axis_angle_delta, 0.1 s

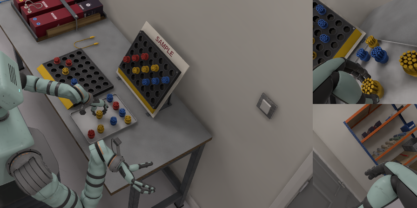R 387 -424 1234, 89 -45 -8, -46 -89 0, 81, tips 13 -10 103, 18 89 104, 3 90 105. L 482 170 842, 3 -1 -100, -99 15 -3, 32, tips 13 -17 105, 20 -60 106, 6 -62 105. Base. Camera -73 -952 2491, 40 49 -78, 85 -52 11

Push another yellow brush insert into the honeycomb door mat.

right position: 0.0 0.0 0.0
left position: 0.0 0.0 -0.3; rotation: -0.22 -0.94 0.26 0.1; gripper: 2.1; thumb: 0.0 -0.5 0.0; index: 0.0 0.7 0.0; middle: 0.0 0.6 0.0
base: 0.0 0.0 0.0
